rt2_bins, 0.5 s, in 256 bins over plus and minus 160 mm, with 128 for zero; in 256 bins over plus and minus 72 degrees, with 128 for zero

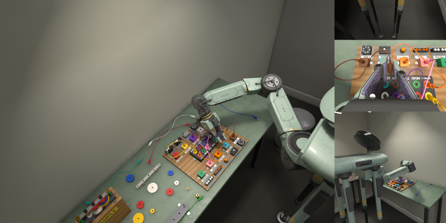R 580 64 105, -57 0 -82, 1 100 -1, 12. Base. Camera 208 680 1129, 54 -42 -73, -72 -68 -14

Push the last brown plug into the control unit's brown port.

0 128 128 121 128 128 128 235 128 128 128
